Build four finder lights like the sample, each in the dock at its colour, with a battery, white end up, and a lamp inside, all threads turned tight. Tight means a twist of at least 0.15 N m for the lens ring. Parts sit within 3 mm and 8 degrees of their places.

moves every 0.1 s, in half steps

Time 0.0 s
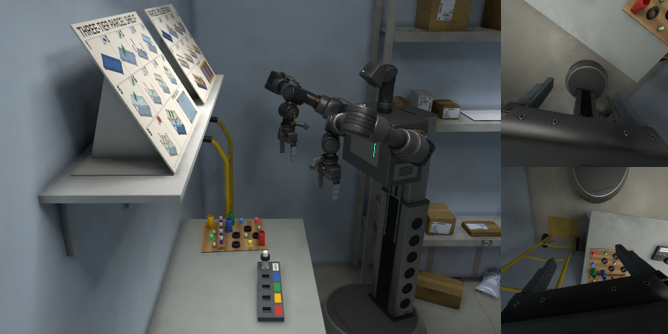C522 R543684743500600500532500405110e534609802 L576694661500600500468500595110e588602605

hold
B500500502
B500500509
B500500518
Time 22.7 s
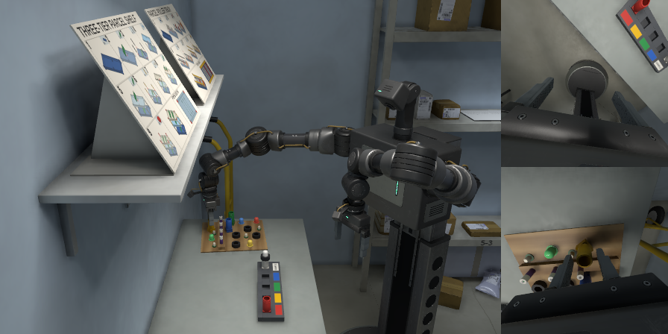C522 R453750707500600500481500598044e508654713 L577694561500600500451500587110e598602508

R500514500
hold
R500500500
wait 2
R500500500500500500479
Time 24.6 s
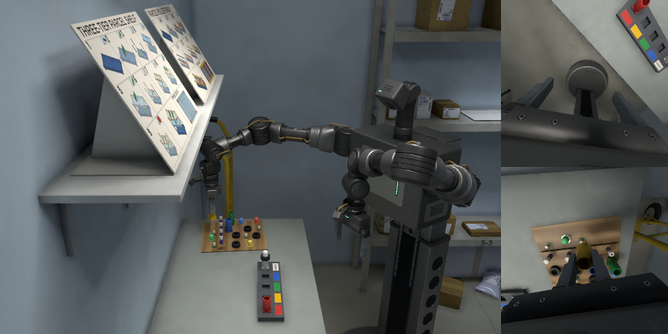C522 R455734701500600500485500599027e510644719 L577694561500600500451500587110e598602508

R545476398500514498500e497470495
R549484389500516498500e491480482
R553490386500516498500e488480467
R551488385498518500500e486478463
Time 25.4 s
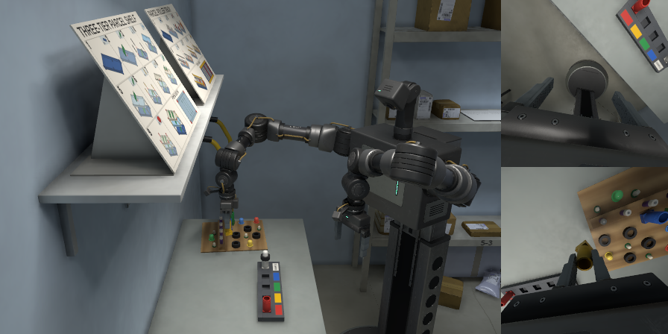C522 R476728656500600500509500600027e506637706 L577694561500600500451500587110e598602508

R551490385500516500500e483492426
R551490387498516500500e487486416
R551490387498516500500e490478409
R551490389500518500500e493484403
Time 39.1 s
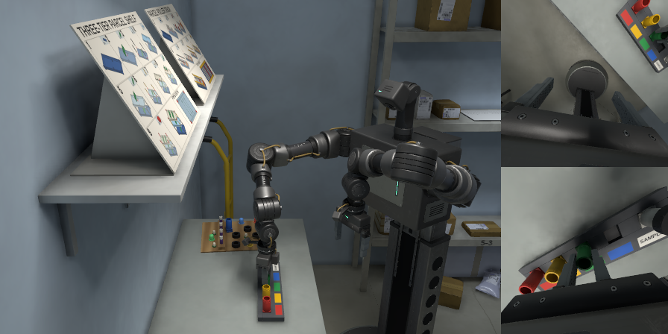C522 R511751595500600500531500595027e508650647 L577694561500600500451500587110e598602508

hold
hold
R502502500500500500517
hold
hold
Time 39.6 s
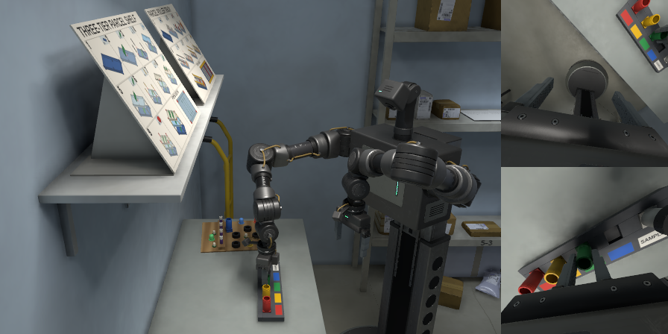C522 R511752595500600500531500595035e508651647 L577694561500600500451500587110e598602508

R500500500
R500496500
R500484500
R500470500
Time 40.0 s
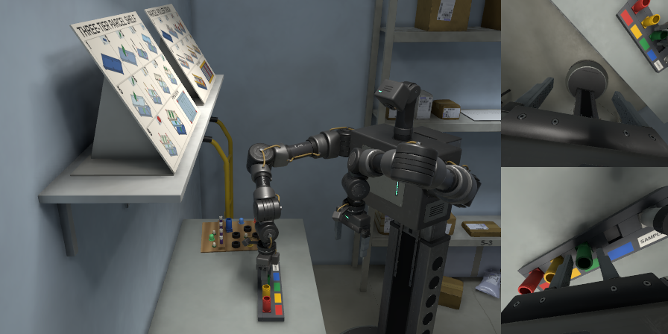C522 R511751595500600500531500595044e507650648 L577694561500600500451500587110e598602508

R497450506
R493438517
R486440544
R476450573
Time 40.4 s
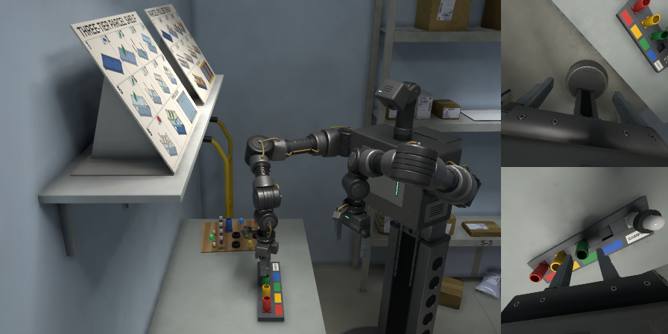C522 R510740599500600500531500595044e506643653 L577694561500600500451500587110e598602508

R468464596e481462592
R464476607
R461488613
R463496613
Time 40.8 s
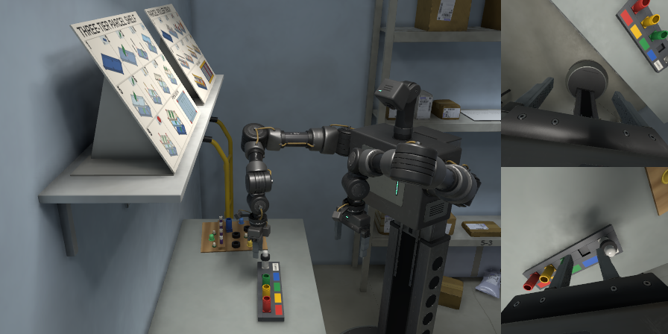C522 R503735619500600500531500595044e502637673 L577694561500600500451500587110e598602508

R463500613
R463500611
R461502611e512494600
R461504611
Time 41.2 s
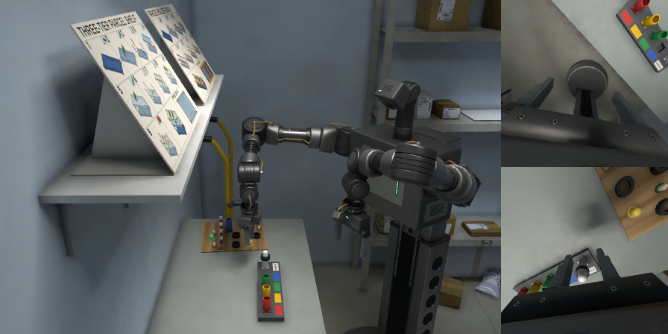C522 R497735638500600500531500595044e503637694 L577694561500600500451500587110e598602508

R461504613
R463506613
R463506615
R463508615e530500579
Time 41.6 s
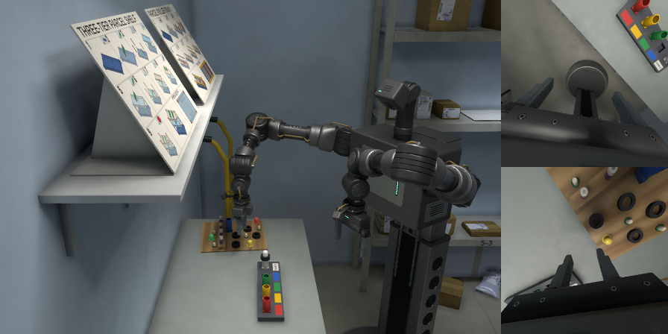C522 R488736663500600500531500595044e508638713 L577694561500600500451500587110e598602508

R461506613
R461506611
R461508611e534522567
R461508611
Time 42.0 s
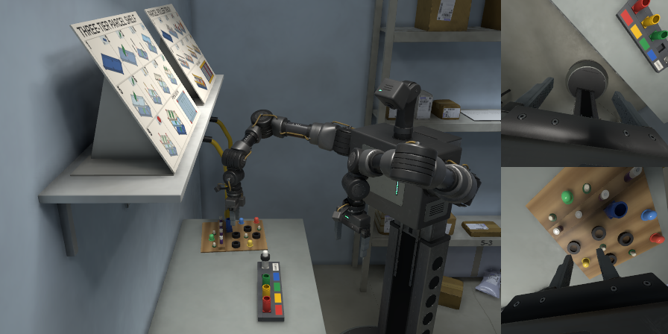C522 R481737683501600500531500595044e514639727 L577694561500600500451500587110e598602508

R464512607
R469516592
R478520567
R487520540
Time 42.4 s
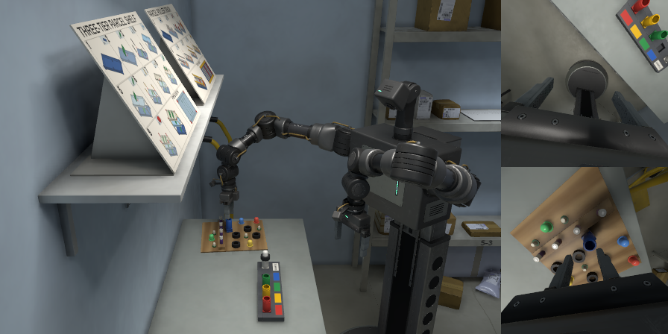C522 R475740702501600499531500595044e519642734 L577694561500600500451500587110e598602508

R495514517
hold
hold
hold
hold
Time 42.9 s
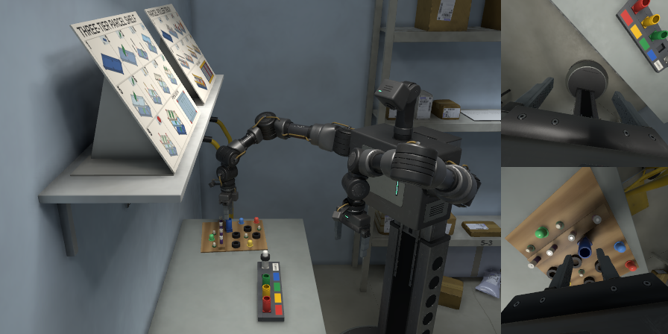C522 R474742706500600500531500595044e519643734 L577694561500600500451500587110e598602508

R500510500
R502520500
R502534500
R500542500
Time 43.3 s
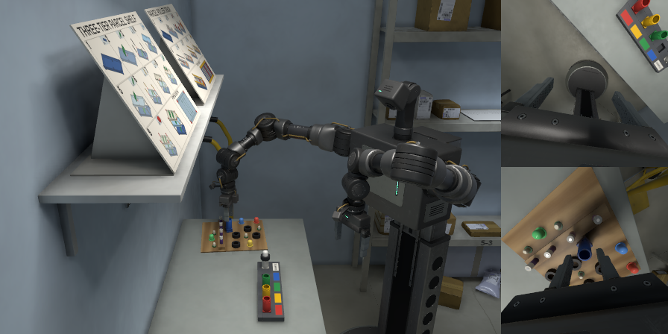C522 R474746706500600500531500595044e518645733 L577694561500600500451500587110e598602508

R500538500
R500528500
hold
R502504500
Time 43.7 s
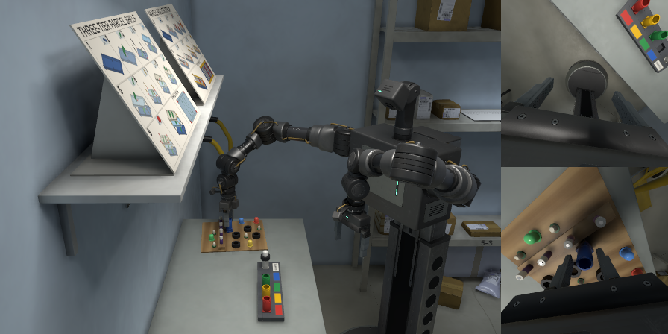C522 R474752706500600500531500595044e517648732 L577694561500600500451500587110e598602508

hold
hold
R500500500
R500500500500500500479
